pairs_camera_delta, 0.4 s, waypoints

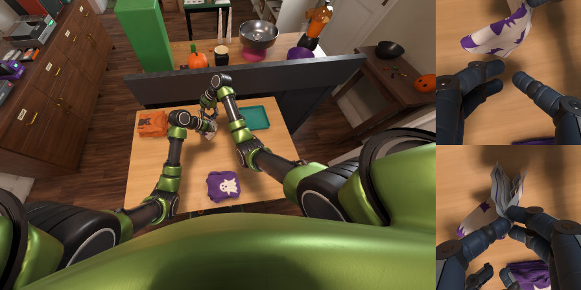R -43 -163 848, 6 52 85, 100 -6 -3, 0, tips 0 -6 142, 12 7 145, -12 6 145. L -65 -80 809, 9 10 99, 99 9 -10, 8, tips 0 13 144, 12 -12 146, -12 -12 146. Base. Camera 862, 0 -44 -90

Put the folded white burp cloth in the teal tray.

R: position x=+0 y=+0 z=+0 thumb thumb_x=+0 thumb_y=+6 thumb_z=-3 index index_x=+0 index_y=-6 index_z=-2 middle middle_x=+0 middle_y=-4 middle_z=-2 | L: position x=-36 y=-7 z=+9 rotation rx=+8.3 ry=+13.5 rz=+11.3 grip=+23 thumb thumb_x=+0 thumb_y=+14 thumb_z=+1 index index_x=+0 index_y=-13 index_z=+0 middle middle_x=+0 middle_y=-13 middle_z=+0 | base forward=+0 left=+0 turn_left=+0.0
